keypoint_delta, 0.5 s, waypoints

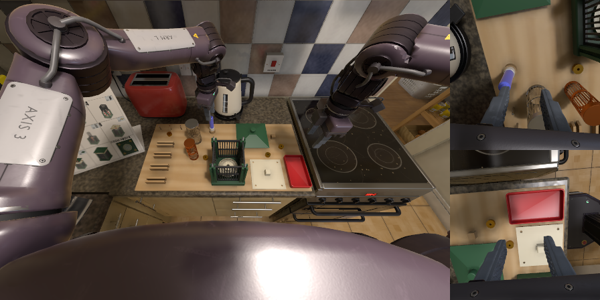R 300 405 306, 0 100 -1, 0 -1 -100, 48. L -63 455 471, 0 100 -1, -26 -1 -97, 40. Base. Head 0 57. Camera 628, 0 84 54, 100 0 0

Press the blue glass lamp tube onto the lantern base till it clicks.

R500500501501501499501501499 L497527537516499500485499504 B500500500 E501500
